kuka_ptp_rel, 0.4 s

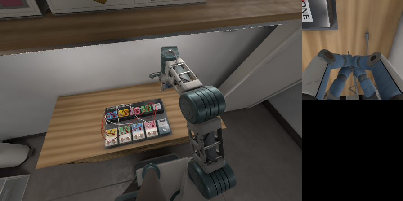R joints -57 -40 40 63 24 71 29, 152 638 142, 12 8 -99, 70 70 14, 4, tips 0 -11 155, 8 0 156, 0 12 158, -15 0 159. Torso joints 521. Base. Head 78 60. Camera -46 229 696, 10 49 -87, 98 -21 0

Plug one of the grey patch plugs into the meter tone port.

PTP_REL {A1 -0.94, A2 -18.14, A3 -13.31, A4 23.38, A5 18.08, A6 -13.92, A7 2.15}
GRIP(0.0)
